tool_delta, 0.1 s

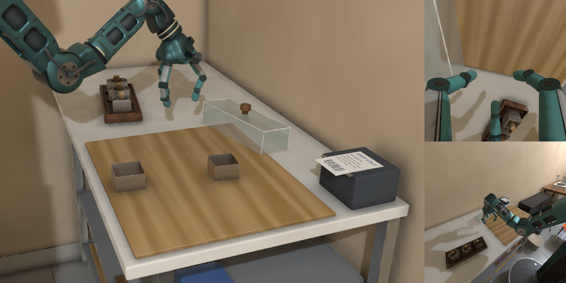R -83 436 1266, 0 100 0, -99 0 -11, 76, tips 0 -47 152, 40 23 152, -40 23 152. Camera 541, 1 40 91, 100 -2 0

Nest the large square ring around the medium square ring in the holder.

R545471500501501519501t500500500i500500500m500500500
